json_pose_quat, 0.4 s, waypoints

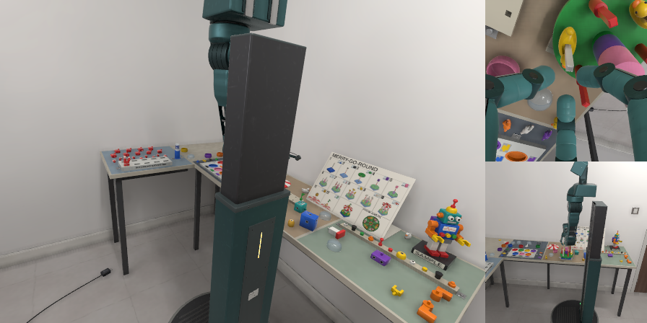R 145 -389 949, 4 6 -100, 7 100 6, 24, tips 0 -21 152, 17 10 152, -17 10 152. Base. Camera -635 488 1391, 73 -60 -32, -61 -79 9
{"arm": {"position": [0.145, -0.389, 0.949], "rotation": [0.021, 0.036, 0.999, 0.029], "gripper": 0.024, "thumb": [0.000, -0.021, 0.152], "index": [0.017, 0.010, 0.152], "middle": [-0.017, 0.010, 0.152]}, "base": [0.000, 0.000, 0.000]}

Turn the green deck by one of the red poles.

{"arm": {"position": [0.175, -0.391, 0.969], "rotation": [0.011, 0.248, 0.968, 0.013], "gripper": 0.020, "thumb": [0.000, -0.017, 0.152], "index": [0.014, 0.009, 0.152], "middle": [-0.015, 0.009, 0.152]}}
